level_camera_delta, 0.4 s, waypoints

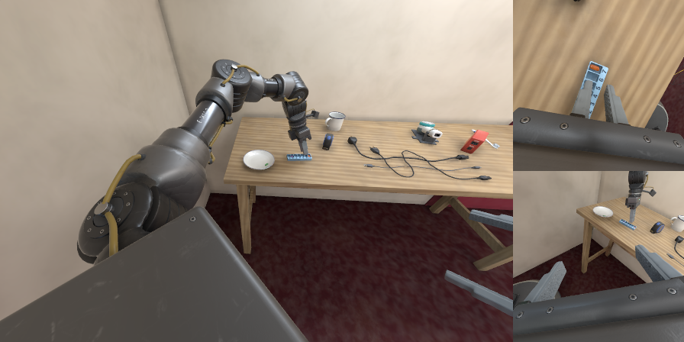R 345 278 126, -56 38 74, 64 -36 67, 110. L 211 445 630, 34 94 -7, 17 -14 -97, 20. Camera 493, 0 67 74, 100 0 0

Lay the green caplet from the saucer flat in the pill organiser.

R500500500 L410489469462463501500
